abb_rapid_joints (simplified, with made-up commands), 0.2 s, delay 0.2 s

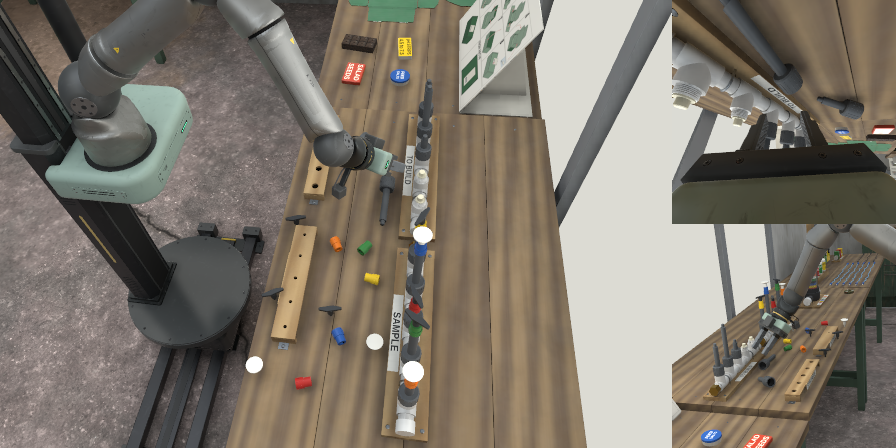R joints -12 48 -25 103 -84 -50 -145, 657 46 83, 47 51 -72, -84 51 -18, 47. Torso joints 536. Camera 700 -746 959, -13 57 -81, 99 15 -5
MoveAbsJ [-11.5,48.1,-25.3,103.1,-83.9,-49.8,-145.4], v10, fine, tool0;
g_MoveTo 46.6;
Set_torso [536.5];

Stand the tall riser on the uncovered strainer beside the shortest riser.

MoveAbsJ [-4.8,54.2,-23.1,93.5,-95.9,-62.5,-151.1], v200, fine, tool0;
